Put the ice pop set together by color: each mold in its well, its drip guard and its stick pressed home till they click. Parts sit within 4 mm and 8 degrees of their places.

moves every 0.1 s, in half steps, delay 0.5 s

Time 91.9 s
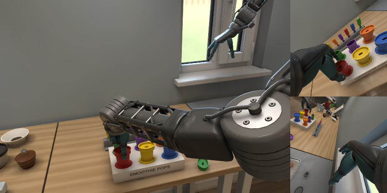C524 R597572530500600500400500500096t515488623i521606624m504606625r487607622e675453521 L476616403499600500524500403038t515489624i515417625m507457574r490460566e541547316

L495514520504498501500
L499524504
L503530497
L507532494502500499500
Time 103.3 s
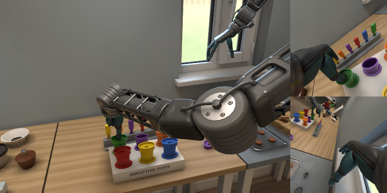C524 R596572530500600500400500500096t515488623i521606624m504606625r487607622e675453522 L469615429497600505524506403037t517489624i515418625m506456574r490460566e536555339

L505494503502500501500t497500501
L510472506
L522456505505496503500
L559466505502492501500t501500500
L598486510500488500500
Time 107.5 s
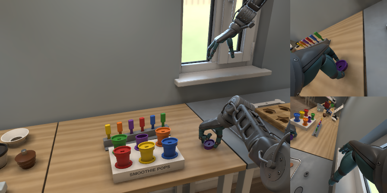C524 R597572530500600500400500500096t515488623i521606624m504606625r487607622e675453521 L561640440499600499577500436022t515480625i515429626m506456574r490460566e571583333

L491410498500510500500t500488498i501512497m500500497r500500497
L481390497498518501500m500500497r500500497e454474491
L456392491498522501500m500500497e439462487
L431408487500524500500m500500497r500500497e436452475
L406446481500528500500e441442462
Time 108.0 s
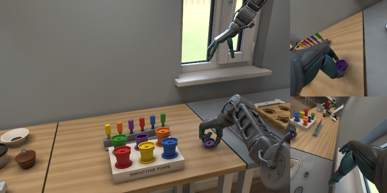C524 R597572530500600500400500500096t515488623i521606624m504606625r487607622e675453521 L562636440499600499576500435020t515478624i515430625m506456572r490460563e570582333

L387480478500530500500m500500497r500499497e445436456
L378498476502530499500
L376500474501528498500m500500497
L376500474500528500500m500499498r500499499
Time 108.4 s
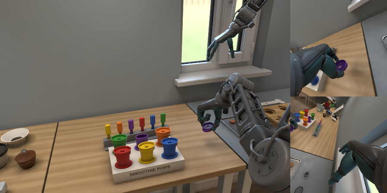C524 R597572530500600500400500500096t515488623i521606624m504606625r487607622e675453521 L555614439498600499567500426020t515478624i515431625m506456568r490460560e559575329

L378500476500526500500
L387502478502522499500
L397502479502520499500m500499499r499499499
L417508482500516500500
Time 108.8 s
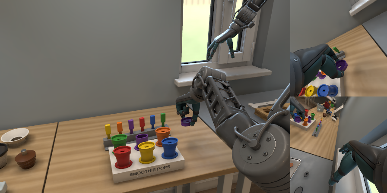C524 R597572530500600500400500500096t515488623i521606624m504606625r487607622e675453521 L530609434498600499548500413020t514478624i515431625m506456565r490459557e548561321

L437512487500510500500
L461518494501506502500
L481518497
L495514497
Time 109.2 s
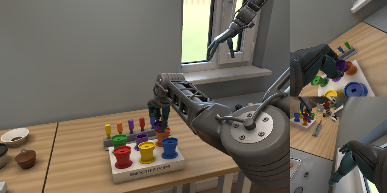C524 R597572530500600500400500500096t515488623i521606624m504606625r487607622e675453521 L505609428498600500532500405020t514478624i515431625m506455563r490458556e542554321

hold
hold
hold
hold
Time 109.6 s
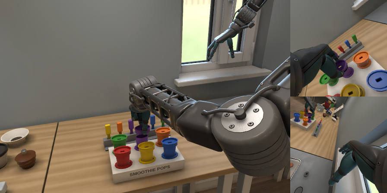C524 R597572530500600500400500500096t515488623i521606624m504606625r487607622e675453521 L492612426498600500525500403020t514478624i515431625m506455562r489457556e540554324

L501504502
L502510501502502499500
L502514501
L500514500
L501514502
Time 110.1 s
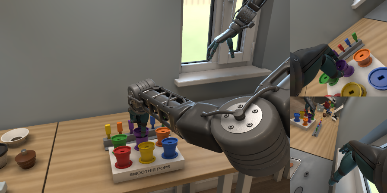C524 R597572530500600500400500500096t515488623i521606624m504606625r487607622e675453521 L492613426498600500525500403020t514478624i515431625m506455562r489457556e540554324

L501512502
L500508500
hold
hold
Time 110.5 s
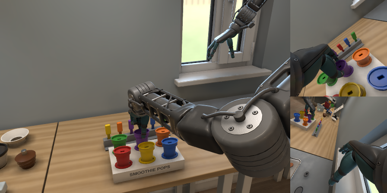C524 R597572530500600500400500500096t515488623i521606624m504606625r487607622e675453521 L492616426498600501524501403020t514478624i515431625m506455562r489457556e541555325

Lt501491498i502509498
L500500500499500498500t500497500i500503500
Lt500501500i500499500
Lt500503500i499497500
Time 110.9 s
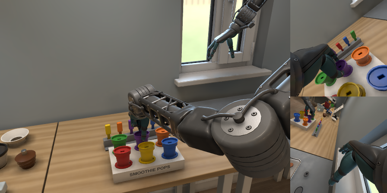C524 R597572530500600500400500500096t515488623i521606624m504606625r487607622e675453521 L492618426498600501524501403020t514478624i515431625m506455562r489457556e541555325

L500496500t500505500i500495500
L500490500t500512500i500487500m500501505r500502504
L500478500t501509500i501489500m500502507r501503506
L499470502i501493500m500501508r501503507
L494472518504500501500m500501507r501501506
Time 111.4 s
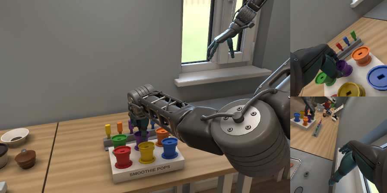C524 R597572530500600500400500500096t515488623i521606624m504606625r487607622e675453521 L492618426499600500524501403022t514479625i515429625m506455562r489457556e541555325

L490482534507500502500r500500504
L491494537507498502500m500500503r500499503
L490502534507498502500t500499500
L494516518
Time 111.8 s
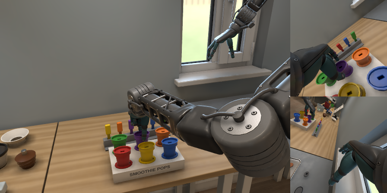C524 R597572530500600500400500500096t515488623i521606624m504606625r487607622e675453521 L492614426499600500524501403037t515489625i515418625m506456568r490460560e540554325

L500524506
L503530497
L506532492
L507536488500500500500
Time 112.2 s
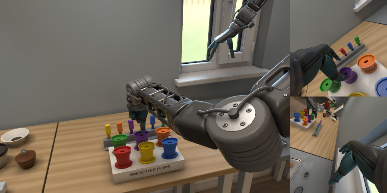C524 R597572530500600500400500500096t515488623i521606624m504606625r487607622e675453521 L490611433497600505525505403038t515490624i515417625m506457573r490460565e539556330

L511542487
L513542488t498500500
Lt497501501
L512540491
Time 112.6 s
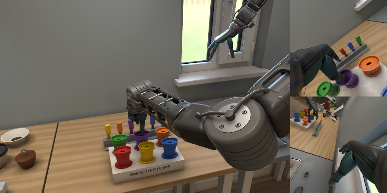C524 R596572530500600500400500500096t515488623i521606624m504606625r487607622e675453521 L490615435497600506525507403038t516490624i515417625m506456574r490460566e540557331

Lt497502501
L510536491t498495501i500506500
L508516498t498489501i500512500
L503492505i499512500e496494499
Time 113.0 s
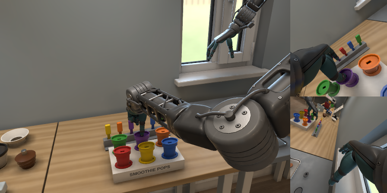C524 R596572530500600500400500500096t515488623i521606624m504606625r487607622e675453521 L490616434497600505525506403036t517488623i515417625m506456574r490460566e540557330

L501472518502500501500t499490500i500505500
L498456533502496501500t500497500i500505500
L504466563498492501500t500497500
L507486585494490500500t500498499i500506499
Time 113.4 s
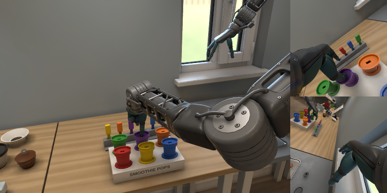C524 R596572530500600500400500500096t515488623i521606624m504606625r487607622e675453521 L490615434498600504525504403030t516485624i515422625m506456574r490460566e540557331

L508500587493490498500t500498500i500501500
L505508569496490499500
L504514540496494499500
L503514520
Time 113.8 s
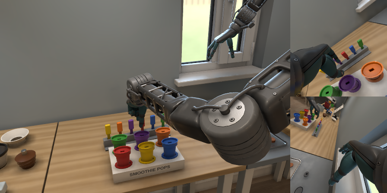C524 R596572530500600500400500500096t515488623i521606624m504606625r487607622e675453521 L490609441497600503528504404018t515476624i515430626m506456574r490460566e537556336

L500510508
hold
hold
hold
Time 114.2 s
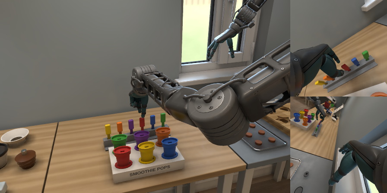C524 R597572530500600500400500500096t515488623i521606624m504606625r487607622e675453521 L492610456499600499534499406016t515475624i515431626m506456574r490460566e536557351

hold
L500516500t500495500i500505500
L500530500
L500534500t500495500i500506500
L500528500501500502500t500496500i500506500
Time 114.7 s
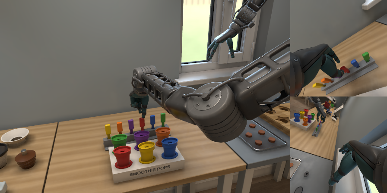C524 R597572530500600500400500500096t515488623i521606624m504606625r487607622e675453521 L492611457499600499534499406016t515475624i515431626m506456574r490460566e536558352

L500520500t500496500i500506500
L500512500t500496500i501506500
Lt500495500i501506500
Lt500497500
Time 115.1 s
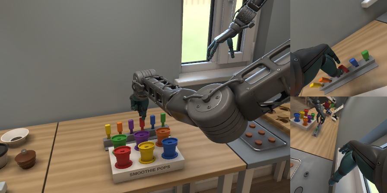C524 R597572530500600500400500500096t515488623i521606624m504606625r487607622e675453521 L492616457499600499534499406009t515470624i516436626m506456574r490460566e537559353

Lt500496498i500505498
Lt500492497i501509496m500500497r500500497
Li501508497
L500496500t501490497i502509497m500500497r500500497
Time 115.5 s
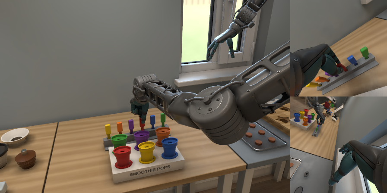C524 R597572530500600500400500500096t515488623i521606624m504606625r487607622e675453521 L492619457498600499534500406002t515466625i516442626m506456574r490460566e538560354

L500472500i501508498m500500497r500500497
L500442500t501491498m500500497r500500497
L497410495500502500500e477468483
L494392485m500500497r500500497e473458476
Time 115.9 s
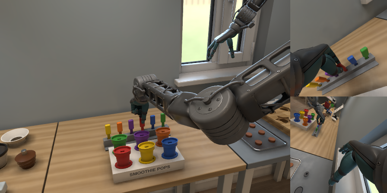C524 R597572530500600500400500500096t515488623i521606624m504606625r487607622e675453521 L492619457498600499534500406001t515466624i516443625m506456572r490459564e538560354

L487396458500504500500
L480416431499506498500
L473452402499506498500m500500497r500499498
L467484387500506500500
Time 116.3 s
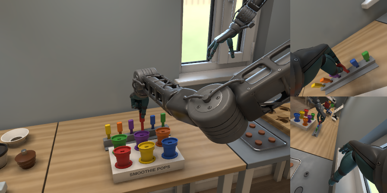C524 R597572530500600500400500500096t515488623i521606624m504606625r487607622e675453521 L492608457498600499534500406001t515465624i516443626m506456569r490459560e535556351

L467502379500506500500
L465500381499504498500m500499499r500498499
L467500389499504498500
L471502402500504500500
